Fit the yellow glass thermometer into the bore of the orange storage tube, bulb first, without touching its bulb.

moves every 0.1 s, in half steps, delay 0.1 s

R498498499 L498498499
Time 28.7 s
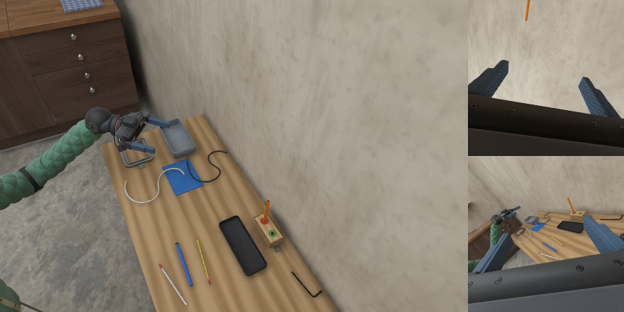C548 R491663269517507598594528482110e448776185 L450684436597507475525501597110e303764449

R498496499 L498496499
R498488499e500490502 L498488499e504492501
R498478499e500480502 L498476499e504480501
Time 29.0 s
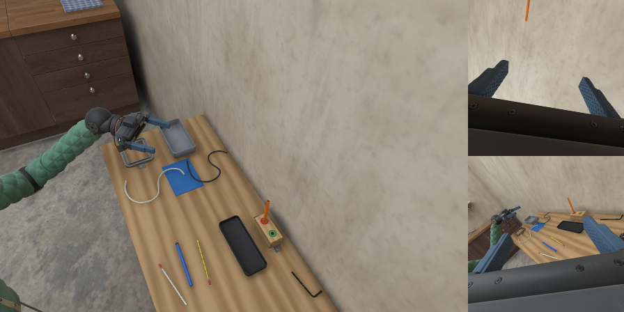C548 R491663269517507598594528482110e448776185 L450684436597507475525501597110e303764449

R498468499e499470502 L498466499e504468499
R498460499e499462502 L498460499e504462499
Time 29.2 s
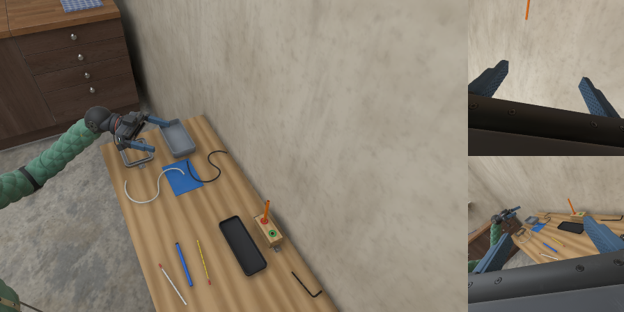C548 R491661269517507598594528482110e449774184 L450682436597507475525501597110e303762449

R500450498e502454501 L500450500e506456501
R500442498e508446498 L500442500e509450504
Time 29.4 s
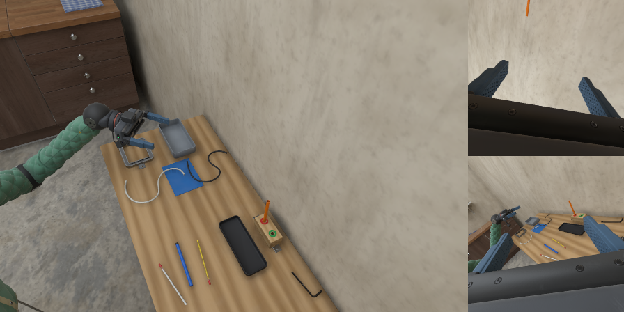C548 R491657269517507598594528482110e448770185 L450678436597507475525501597110e303758449

R498442499e510446498 L498442499e508450506
R498450499e506452499 L498448499e505454503
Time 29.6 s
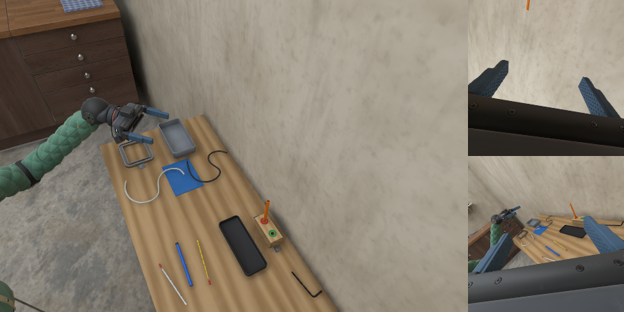C548 R491652269517507598594528482110e449765184 L450673436597507475525501597110e304753450

R498452499e502456501 L498452499e504456501
R498454499e500456502 L498452499e504456501
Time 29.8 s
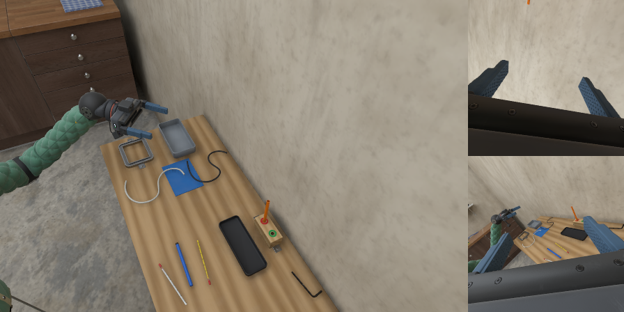C548 R491647269517507598594528482110e450760184 L450668436597507475525501597110e304748450

R498456499e499460502 L498456499e504458499
R498454499e500458502 L498454499e504458499
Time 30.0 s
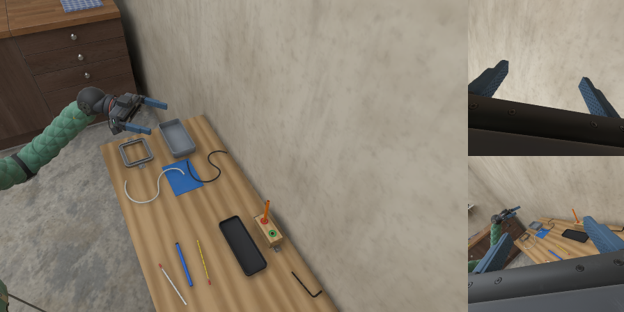C548 R491642269517507598594528482110e450755184 L450663436597507475525501597110e304743450

R498456499e499458502 L498456499e504458499
R498452499e502456501 L498452499e506456501
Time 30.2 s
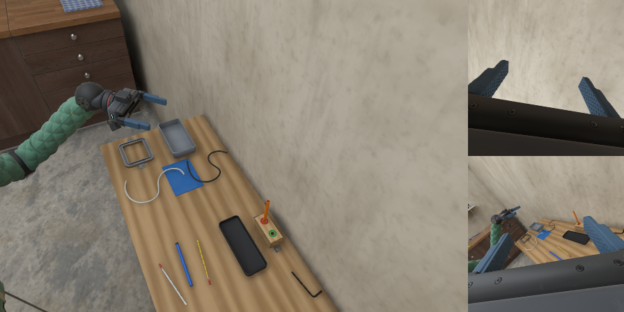C548 R491638269517507598594528482110e450751184 L450659436597507475525501597110e303739450

R498456499e500458502 L498456499e504458501
R498452499e504456501 L498452500e507456503
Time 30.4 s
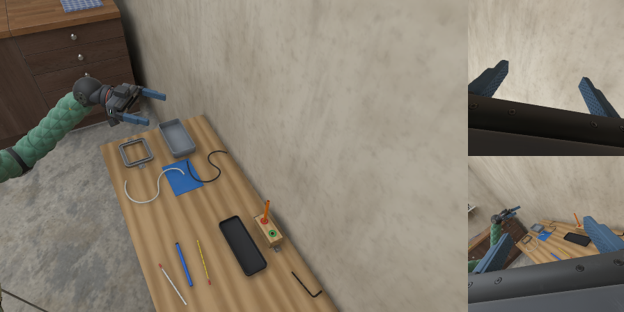C548 R491633269517507598594528482110e450746184 L450654436597507475525501597110e303734450

R498456499e500458502 L498454500e506458501
R498456499e499460502 L498456499e506460499
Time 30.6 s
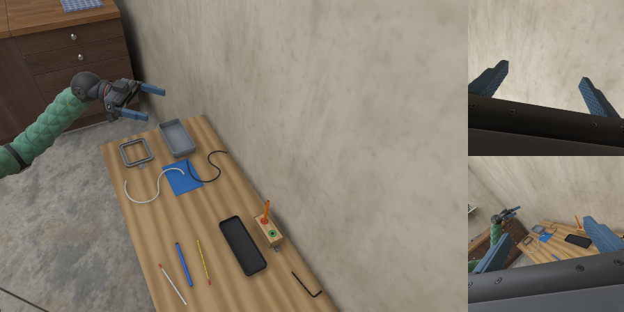C548 R491629269517507598594528482110e450742184 L450650436597507475525501597110e303730450

R498456499e499460502 L498456499e504458499
R498454499e500456502 L498454499e504456501
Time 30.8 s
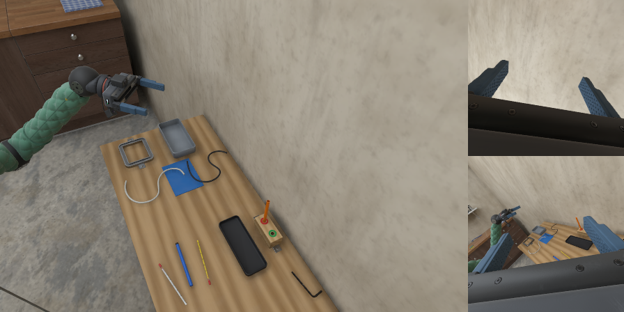C548 R491624269517507598594528482110e450737184 L450645436597507475525501597110e304726450

R498454499e500456502 L498454499e506456501
R498452499e502456501 L498452499e506456501
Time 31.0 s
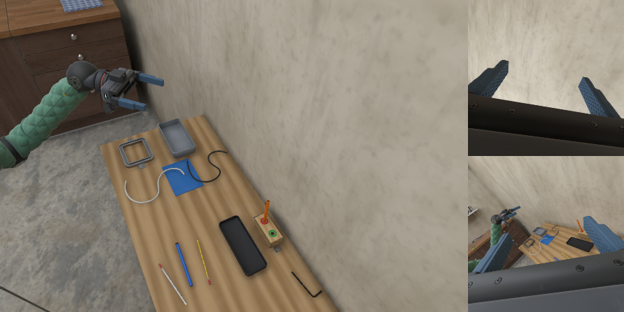C548 R491620269517507598594528482110e450733184 L450641436597507475525501597110e303721450

R498456499e500458502 L498454499e506458499
R498454499e500458502 L498454499e506458501
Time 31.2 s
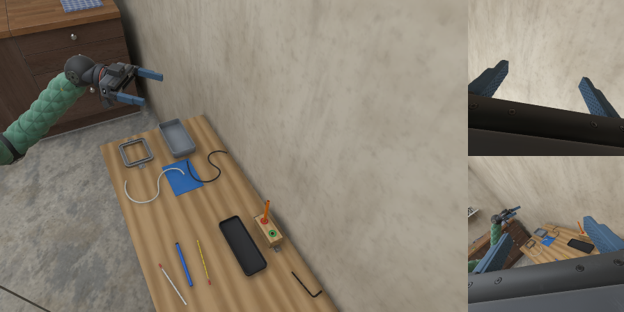C548 R491615269517507598594528482110e450728184 L450636436597507475525501597110e303716450

R498454499e500458502 L498454499e506458501
R498456499e500458502 L498454499e504456501
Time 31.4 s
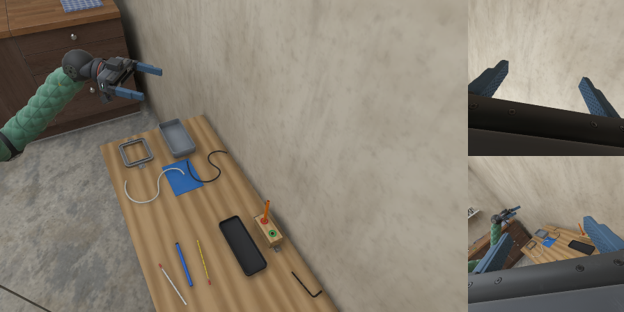C548 R491611269517507598594528482110e450724184 L450632436597507475525501597110e303712450

R498458499e499460502 L498458499e504458499
R498464499e493466506 L498464499e501462496
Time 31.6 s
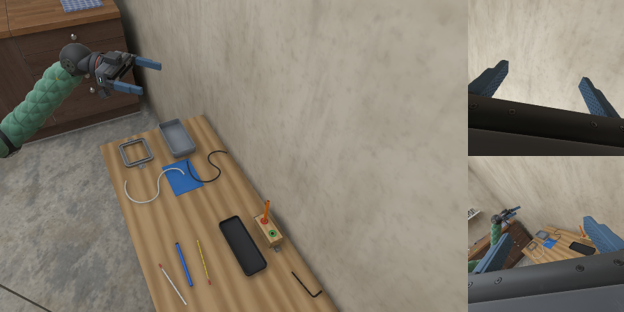C548 R491606269517507598594528482110e450719184 L450627436597507475525501597110e303707450

R498472499e491474506 L498472499e501470494
R498484499e495484505 L498482499e503482497
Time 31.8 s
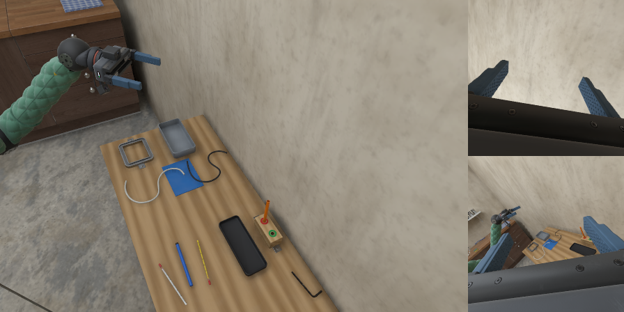C548 R491603269517507598594528482110e449716184 L450624436597507475525501597110e303703450

hold
R500496498
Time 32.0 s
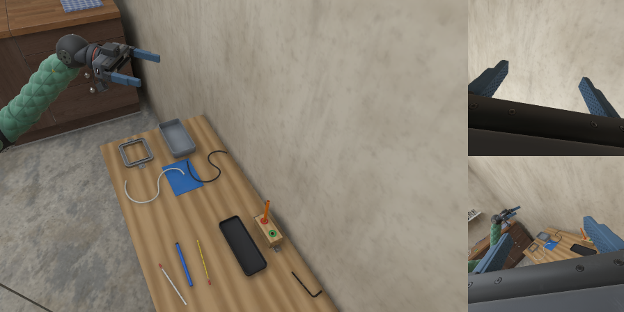C548 R491601269517507598594528482110e448714185 L450622436597507475525501597110e302701449

hold
hold
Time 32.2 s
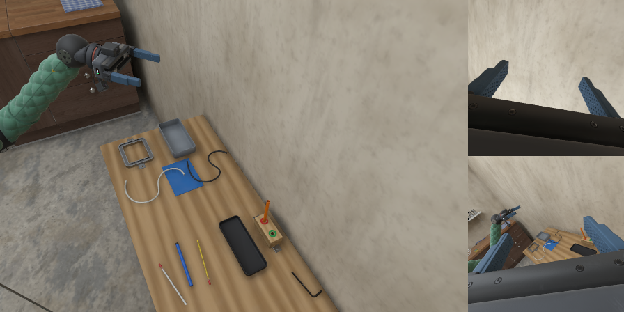C548 R491601269517507598594528482110e448714185 L450622436597507475525501597110e303701449

hold
L506516482502506501494
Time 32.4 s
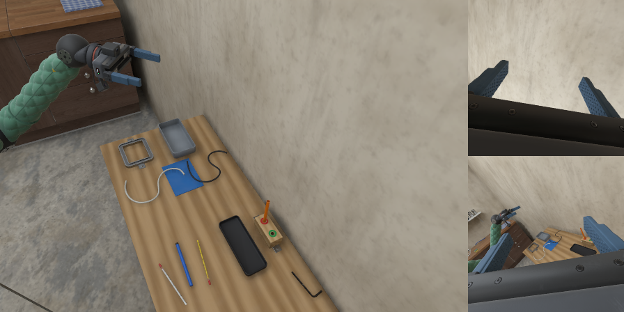C548 R491601269517507598594528482110e448714185 L450622436597507475525501597110e303701449

L516538463505514505484
L528562444508520508500
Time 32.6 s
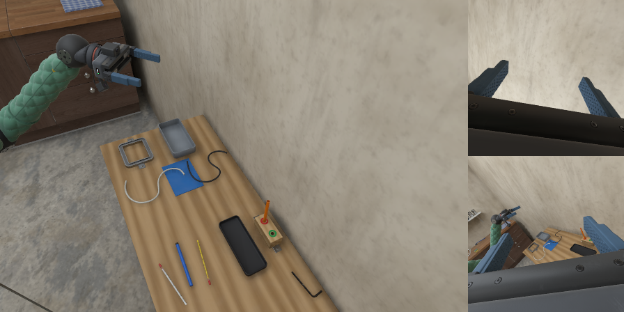C548 R491601269517507598594528482110e448714185 L450623435596508474526500596110e303701449

L533576433511526512478
L536584428511528512500
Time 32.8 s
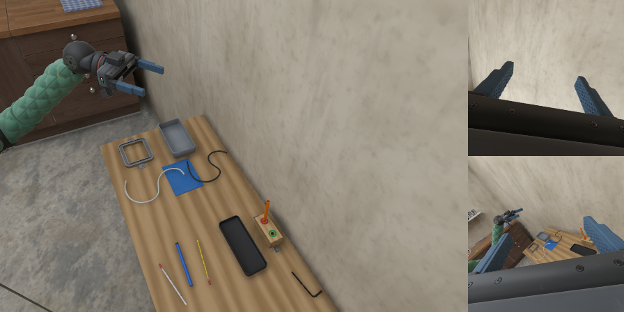C548 R491601269517507598594528482110e448714185 L453629430594511467533499594094e304702449

L534584428511528512490
L533586431511528512500
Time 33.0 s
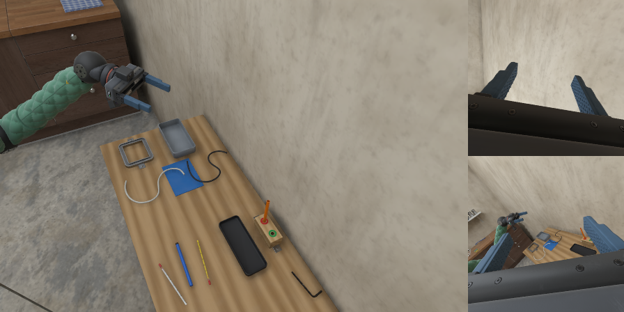C548 R491601269517507598594528482110e448714185 L458638422590516459542496591084e306702449

L533588433511528512490e545516489
L532588435511528512500e548520487
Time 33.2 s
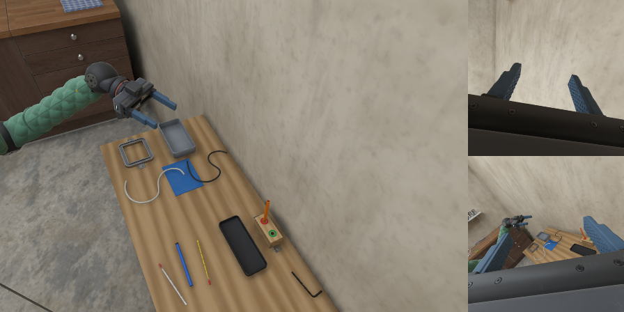C548 R491601269517507598594528482110e448714185 L461648415584522451551495586074e309703448

L530592435511528512490
L529594438511526512500
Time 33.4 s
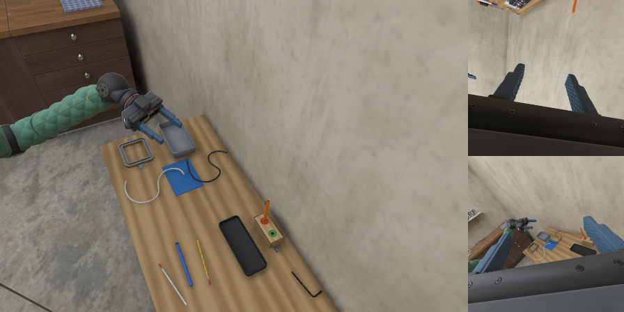C548 R491601269517507598594528482110e448714185 L465657408578527444560494580064e313705447

L527594440511526510490
L526594443511526510500
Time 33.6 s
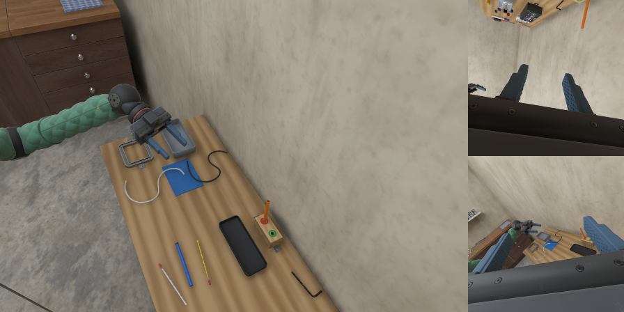C548 R491601269517507598594528482110e448714185 L468667402571532438567494574054e317707446

L523596447511526512489
L523598447511524512500e551518480
